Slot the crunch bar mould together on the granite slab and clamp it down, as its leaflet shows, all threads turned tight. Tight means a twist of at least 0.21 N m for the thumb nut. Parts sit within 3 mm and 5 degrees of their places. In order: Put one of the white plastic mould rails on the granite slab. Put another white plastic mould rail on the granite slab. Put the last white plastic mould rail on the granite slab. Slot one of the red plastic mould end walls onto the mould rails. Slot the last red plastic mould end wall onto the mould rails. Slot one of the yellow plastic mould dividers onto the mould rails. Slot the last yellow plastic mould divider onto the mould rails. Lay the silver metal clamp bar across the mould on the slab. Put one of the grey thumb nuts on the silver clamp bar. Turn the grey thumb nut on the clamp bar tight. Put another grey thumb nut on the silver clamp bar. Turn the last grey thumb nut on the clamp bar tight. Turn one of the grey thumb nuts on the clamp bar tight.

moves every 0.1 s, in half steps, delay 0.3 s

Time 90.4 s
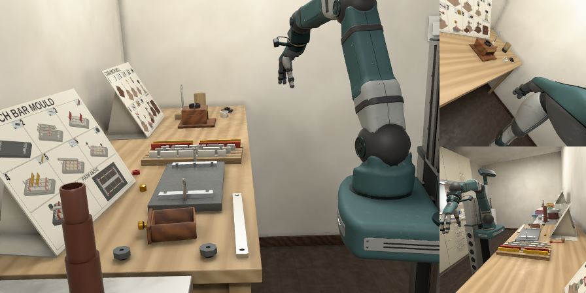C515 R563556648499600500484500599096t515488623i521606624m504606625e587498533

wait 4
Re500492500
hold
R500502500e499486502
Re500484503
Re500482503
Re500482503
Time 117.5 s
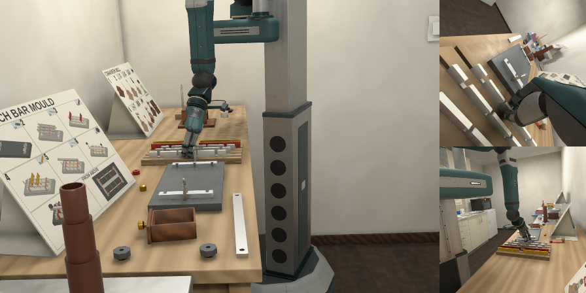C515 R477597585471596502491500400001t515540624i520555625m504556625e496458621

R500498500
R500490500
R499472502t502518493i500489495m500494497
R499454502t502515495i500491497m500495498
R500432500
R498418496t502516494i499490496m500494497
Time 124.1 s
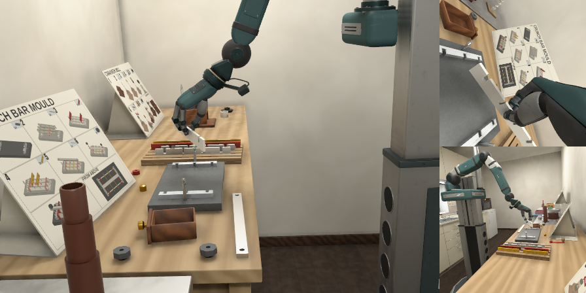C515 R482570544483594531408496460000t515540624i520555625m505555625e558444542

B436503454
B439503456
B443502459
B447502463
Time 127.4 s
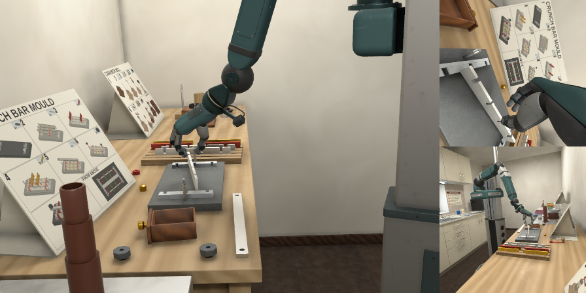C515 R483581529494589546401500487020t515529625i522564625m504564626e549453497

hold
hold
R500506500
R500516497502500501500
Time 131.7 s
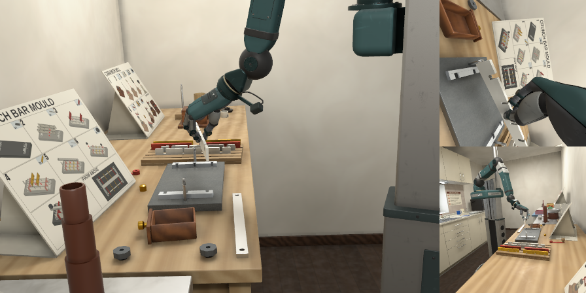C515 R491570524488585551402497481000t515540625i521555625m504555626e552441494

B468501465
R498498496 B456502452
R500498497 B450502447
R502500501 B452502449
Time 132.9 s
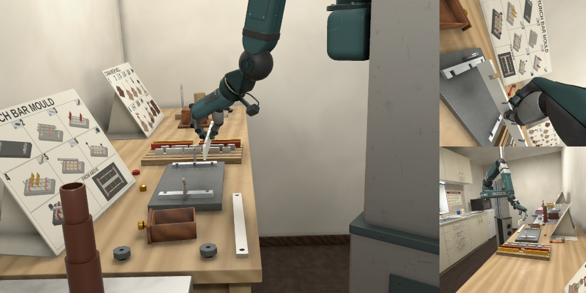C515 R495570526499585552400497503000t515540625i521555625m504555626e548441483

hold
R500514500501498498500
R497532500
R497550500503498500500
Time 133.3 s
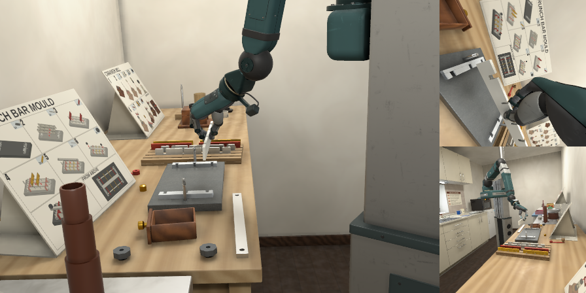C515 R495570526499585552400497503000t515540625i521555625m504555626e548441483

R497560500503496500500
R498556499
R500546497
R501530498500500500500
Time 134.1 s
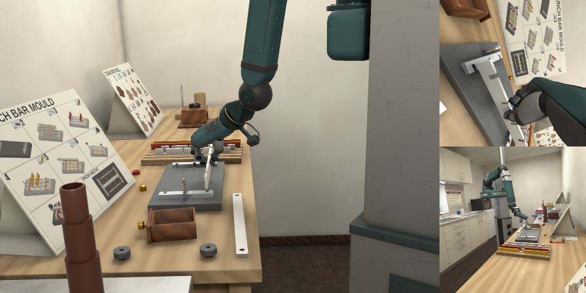C515 R494587526499584554400498501000t515540625i521555625m504555626e544457486

Rt501521491
hold
hold
R501500498
R502502501
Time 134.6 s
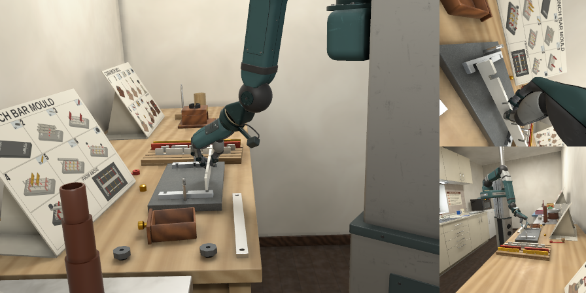C515 R494588526499584554400498501000t515540625i521555625m504555626e544458486

R502506501
R500508500
R501508498
R501506498
R500506500
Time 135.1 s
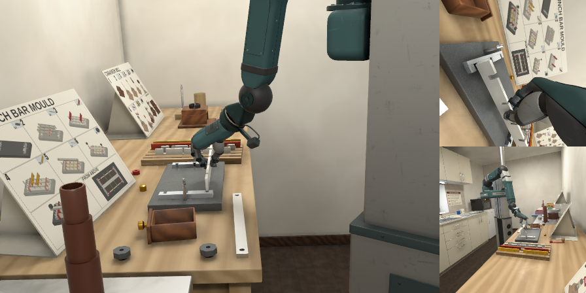C515 R495589526499584554400498501000t515540625i521555625m504555626e544459486

R500508500
R500508497
R500506497
R498504499
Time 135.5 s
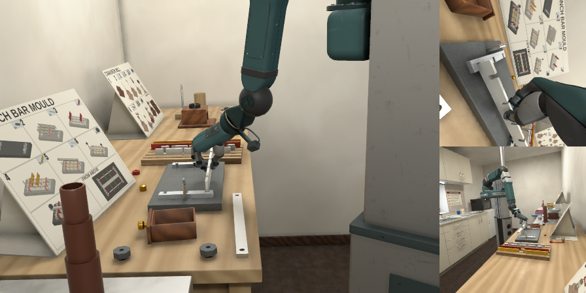C515 R495591526499584554400498501000t515540625i521555625m504555626e544460486

R498504499
R500504497
R500504497
R501504498
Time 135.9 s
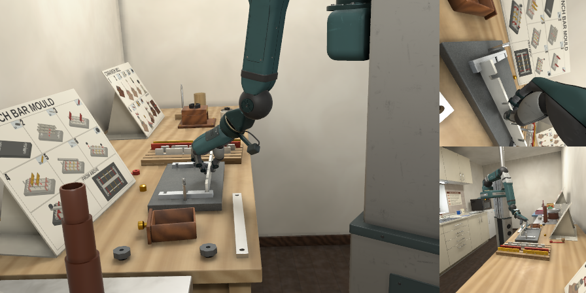C515 R494592526499584554400498501000t514540625i521555625m504555626e544462486

hold
R503502497
R503504497
R501508498
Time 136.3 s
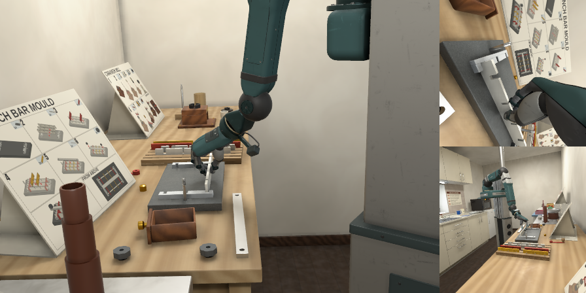C515 R494593526499584554400498501000t514540625i521555625m503555626e544463486

R501508498
hold
hold
hold
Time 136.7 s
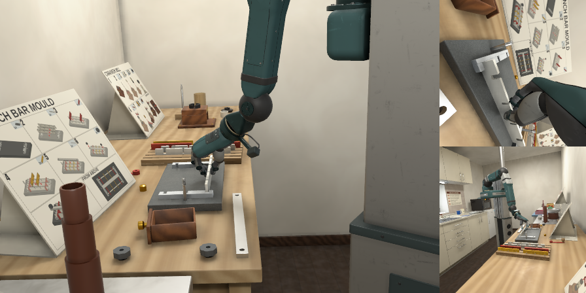C515 R494594526499584554400498501000t514540624i521555625m503555626e544464486

hold
hold
R500500500
hold
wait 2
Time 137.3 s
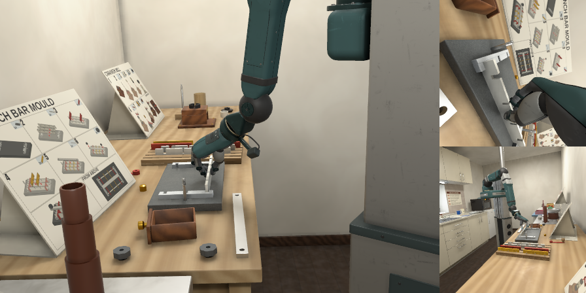C515 R494594526499584554400498501000t514540624i521555625m503555626e544464486

R500500500i499488495m501490495
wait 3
R501502498t502515495i499491497m501493497
R501506496t500505499i500497499m500498499
Rt500499500i500501500m500501500
Rt500497500i500504500m500504500
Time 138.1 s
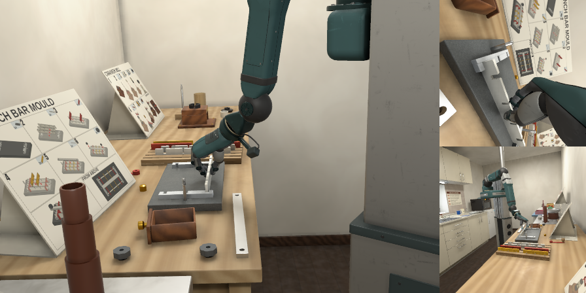C515 R494594526499584554400498501000t514540624i521555625m504555626e544464486

Rt501495500i500505500m500506500
R500500500t502490499i500510499m500509499
R500494500t501492500i500506500m500506500
R500488500t501496500
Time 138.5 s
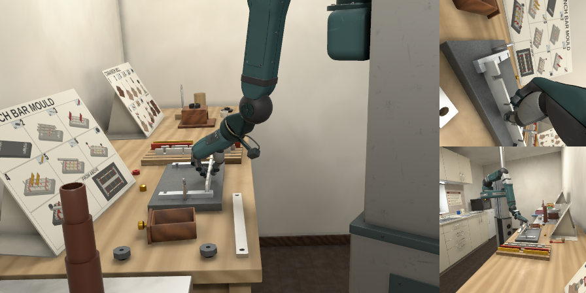C515 R494595526499584554400498501004t513538625i521556626m503556626e543464486

R500476500
R500462500
R500438500
R504420498
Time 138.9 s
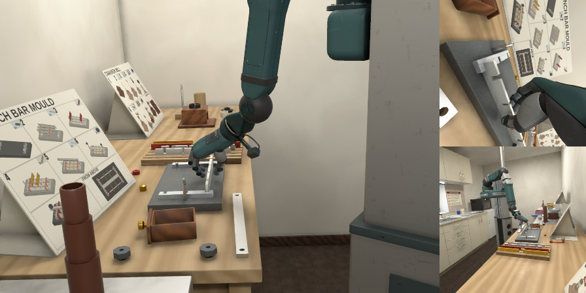C515 R494594525499584554400498501021t515529625i521565625m504565626e543463486

R516422488494504500500
R534438474486510501500
R556470454476518500500
R573498441470524501500
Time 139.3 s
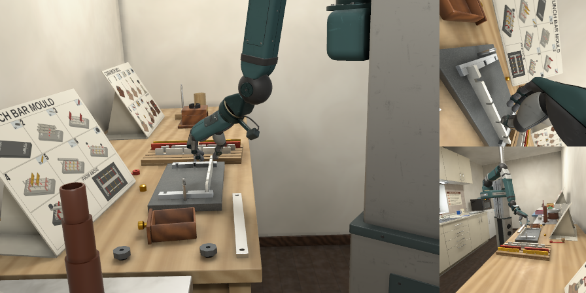C515 R494581525499584554400498501020t515529625i521564625m504565626e545451485

R562510451474522499500
R543508466483516498500
R523506483490508499500
hold
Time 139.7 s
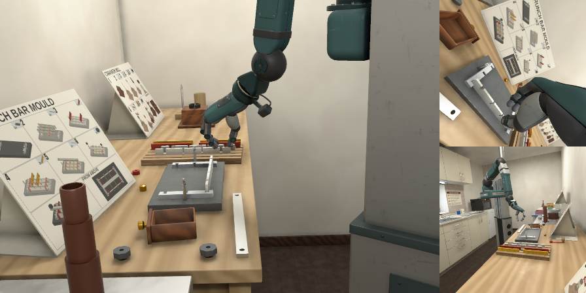C515 R506574515504592540401498514020t515529625i521564625m504565626e549439482

hold
R500500500500500500500
hold
B502500502
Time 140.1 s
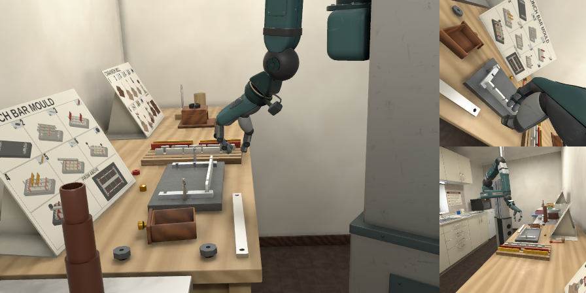C515 R512575510507595532402500521020t515529625i521564625m504565626e550437482

B506500504
B510500506
B513500508
B517500510
B521500512
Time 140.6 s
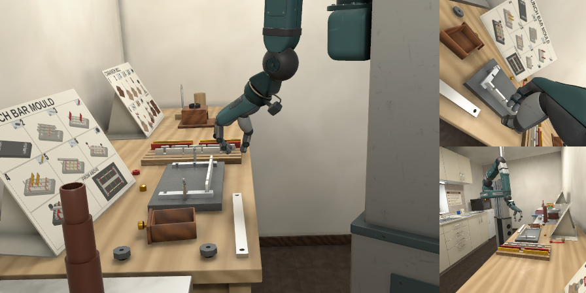C515 R511575510507595532402500520020t515529625i521564625m504565626e550437482

B525500515
B529500517
B533500519
R500500500 B536500523
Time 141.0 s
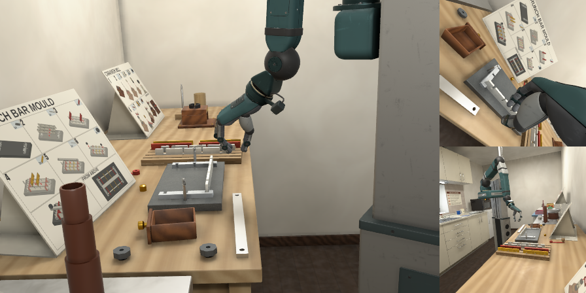C515 R512575511505595532401500516020t515529625i521564625m504565626e552437486

B539500527
B543500530
B546500533
B549501537
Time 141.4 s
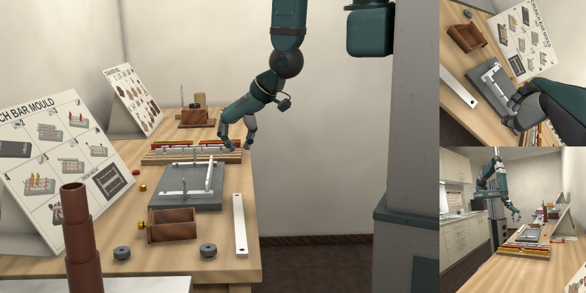C515 R514575516503595532400500508020t515529625i521564625m504565626e555437493

B552501541
B555501543
R500500500 B557502546
B560502549
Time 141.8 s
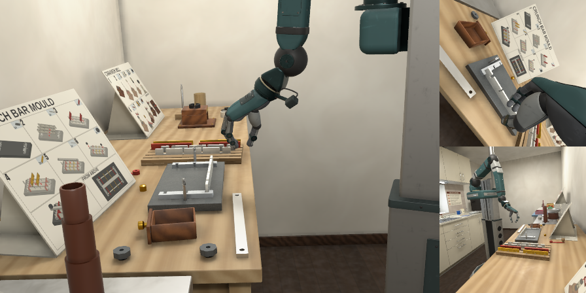C515 R516575523499595532400500498020t515529625i521564625m504565626e560437504

B562502549
B564502551
B566503554
B568503555
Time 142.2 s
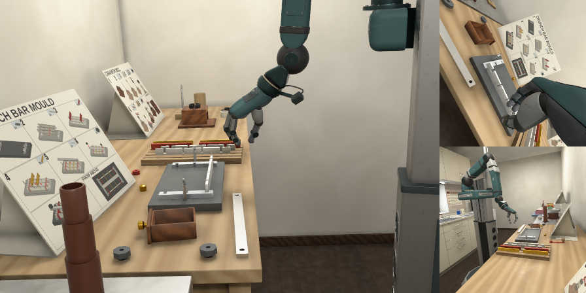C515 R518575531495595532401500484020t515529625i521564625m504565626e564437519

B570503555
R500500500 B570504556
B572504558
B573504556
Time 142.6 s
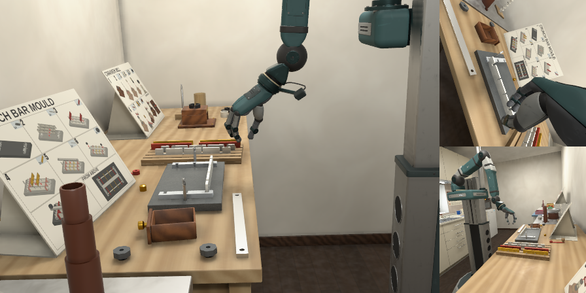C515 R518575540490595531405500468020t515529625i521564625m504565626e565437536

B574504557
B574504558
B574504558
B574504558
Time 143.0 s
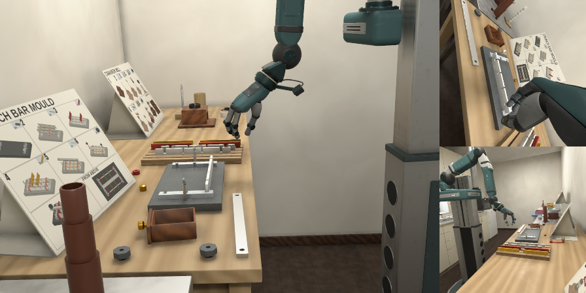C515 R517575550484595528412500452020t515529625i521564625m504565626e564437554

B574504558
B574504558
B574504557
B573504557
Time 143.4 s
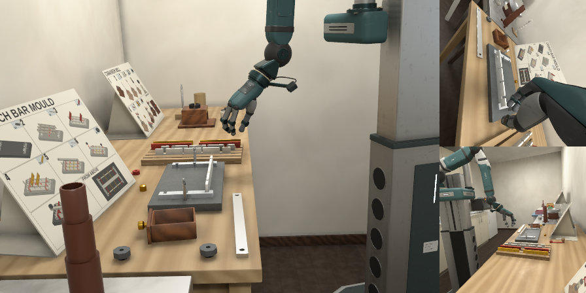C515 R514575559480595525421500438020t515529625i521564625m504565626e560437572

B571505556
B570504555
B569504551
B567504552
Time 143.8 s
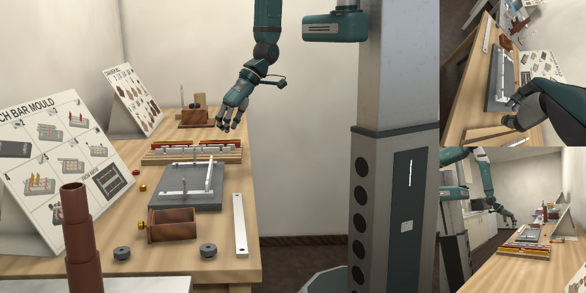C515 R509575569475595521435500424020t515529625i521564625m504565626e552437590

B565504550
B563504548
B561503546
B559503544
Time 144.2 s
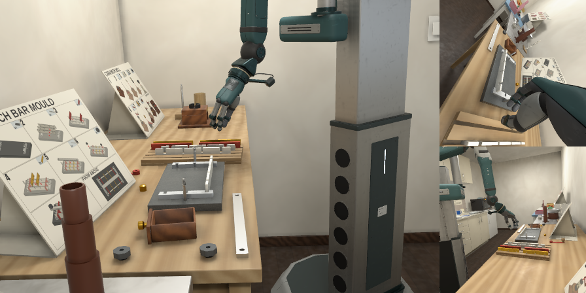C515 R503575577472595516449500414020t515529625i521564625m504565626e542437604

B557503542
R500500500 B554503540
B551502537
B548502534
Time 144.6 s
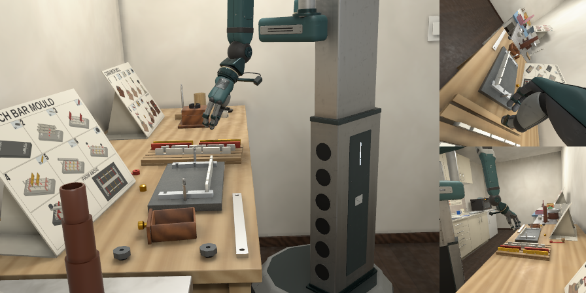C515 R497575583470595512463500407020t515529625i521564625m504565626e531437616

B544502532
B541502529
B538501525
B535501522
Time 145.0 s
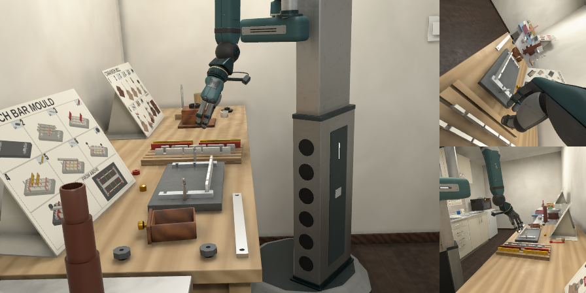C515 R490575587469595508475500403020t515529625i521564625m504565626e520437624

B531501521
B527501519
R500500500 B524500514
B520500511
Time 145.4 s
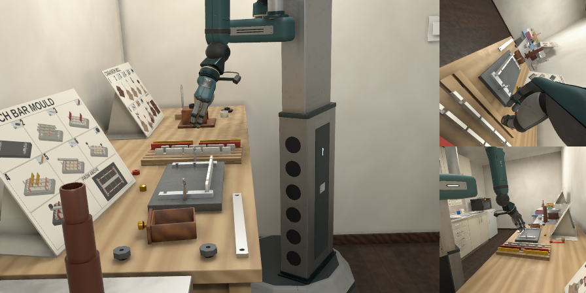C515 R485575590468595505484500401020t515529625i521564625m504565626e512437629

B516500510
B512500509
B508500507
B504500505
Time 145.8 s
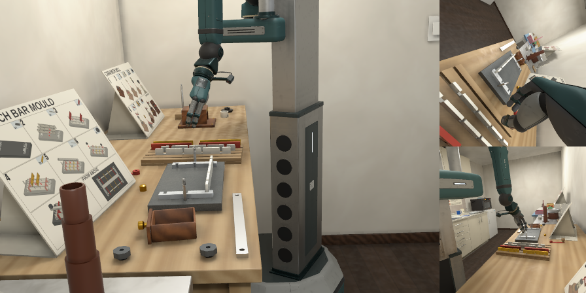C515 R482575591468595503490500401020t515529625i521564625m504565626e505437632

hold
hold
R503514503 B500500500
R503530505
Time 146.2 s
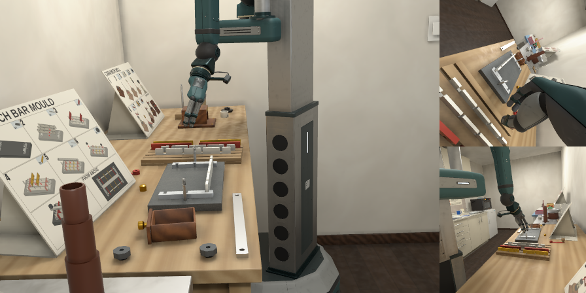C515 R480575592468595503492500400020t515529625i521564625m504565626e503437633

R502546504
R503556503
R503550503
R502532501
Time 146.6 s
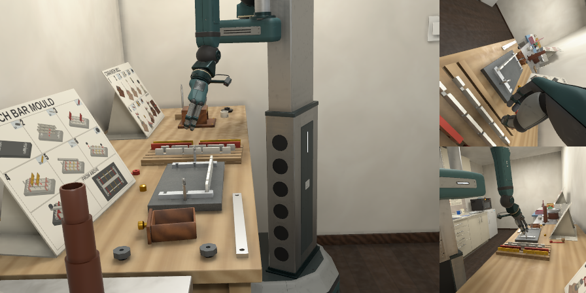C515 R480578593468595503492500400020t515529625i521564625m504565626e502440632

R502516501
hold
hold
hold
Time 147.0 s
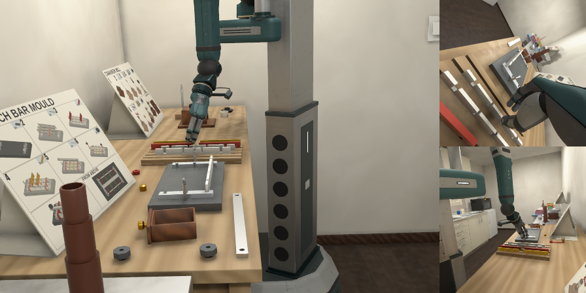C515 R481589593468595503492500400020t515529625i521564625m504565626e501450629

hold
R500506500498502499500
R501516498
R501526498
R501532498501500498500
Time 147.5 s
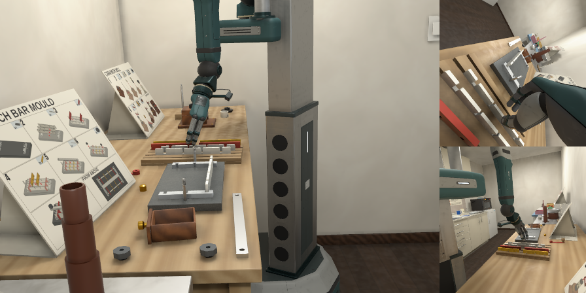C515 R481589593468595503492500400020t515529625i521564625m504565626e501451629

R502530501
R502522501
R502510501
hold
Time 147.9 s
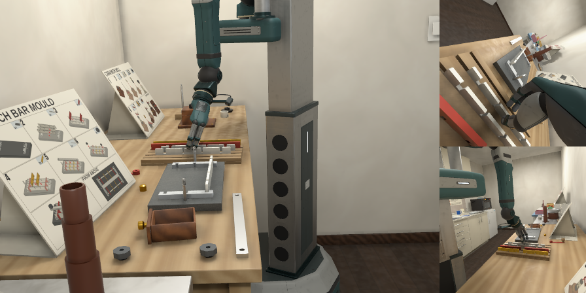C515 R481595593469595503491500400020t515529625i521564625m504565626e500456628

hold
R500502500500500500500t500507499i500495500m501494499
hold
Rt500506500i500495500m500494500
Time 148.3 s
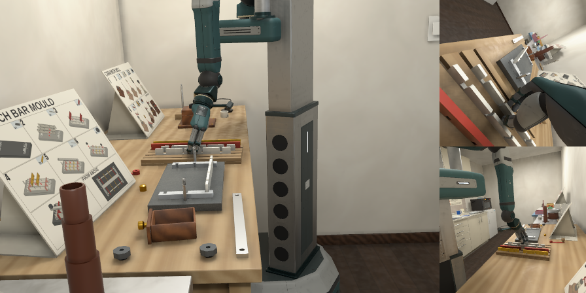C515 R481597593469595503491500400020t515529625i521564625m504565626e500458627

Rt500504500i500494500m500495500
Rt500503500i500494500m500495500
Rt500499500i500493500m500495500
Ri500493499m500499500
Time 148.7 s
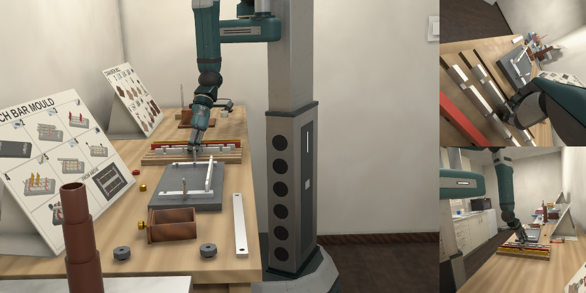C515 R481597593469595503491500400009t515536624i521561626m504559625e500458627

Rt501505498i500496498m500499499
Rt501515495i500494497m500497498
Rt502522492i499490495m500494497
R500502503i499488495
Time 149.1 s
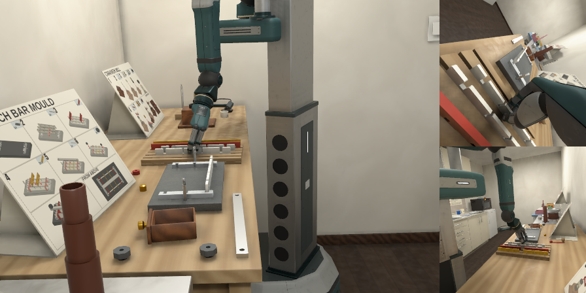C515 R481597592469595503491500400005t515535625i521555626m504555626e500458627

Rm501493497
hold
hold
R499496502
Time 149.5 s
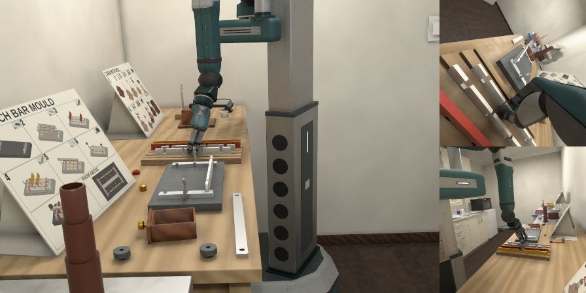C515 R481597593469595503491500400001t515539624i520554625m504555625e500458627

R499488502
R500470500t502515494i500490496m500494497
R502450501t502512496i500492497
R500426500
R497412495t501515495i500491496
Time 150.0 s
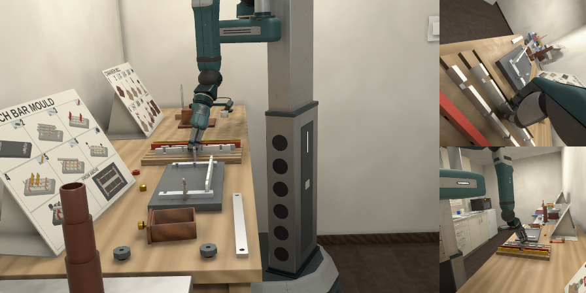C515 R481596593469595503491500400001t515539624i520554625m505555625e500457627

R488422474499498502500t501517494i499489496m500494497
R477440450t502519492i499488495m500493496
R465462424499496504500
R457480404498494506500
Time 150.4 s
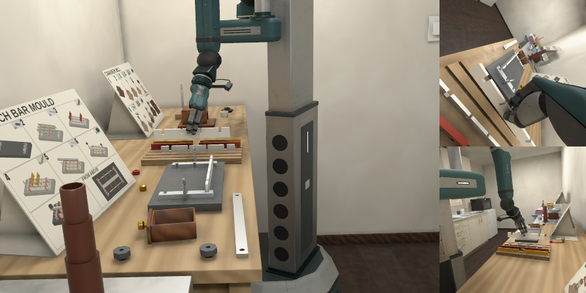C515 R481579591469595502491500400001t515539624i521554625m505555625e502443631

R455488397498494506500
R460488403498494506500
R471492427496496505500
R481494452497498503500
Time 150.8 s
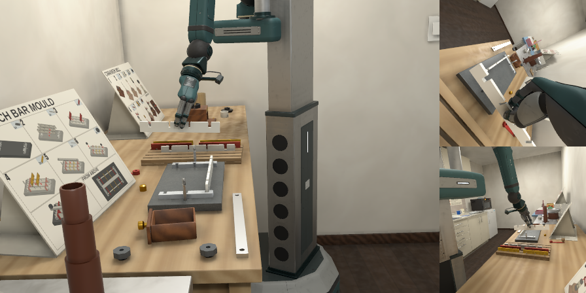C515 R474572577466594501494498400000t516539624i521555625m505555625e504439632

R491496476
Rt501515494i499489495m500494497
Rt501512496i500492497m500495498
R500498500499500502500
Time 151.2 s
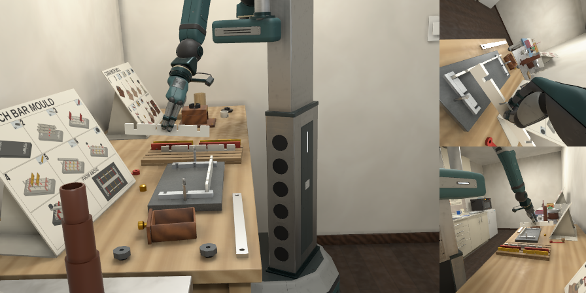C515 R467571560463593498497497400000t516539624i521555625m505555625e503445630

hold
hold
R502500501
hold
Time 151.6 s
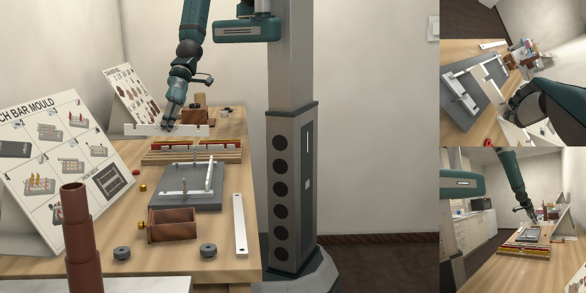C515 R466570559463593498497496400001t516539624i522555625m504555625e503446630

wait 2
B499500499
B496500497
B492500494
B488500491
B484500487
